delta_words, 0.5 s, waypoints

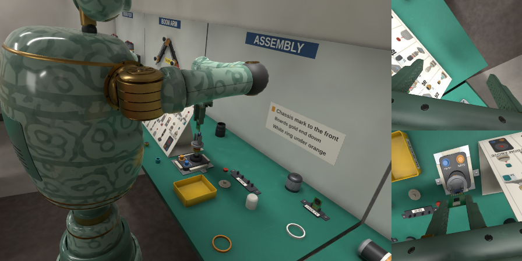R 43 406 938, 0 100 0, -50 0 87, 29. L -311 443 1223, 0 100 0, -94 -1 35, 110. Base. Camera 623, 3 44 90, 100 -8 0

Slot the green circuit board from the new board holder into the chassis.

R down 12 near 1 tipaway 0 close 5 L right 0 B500500500
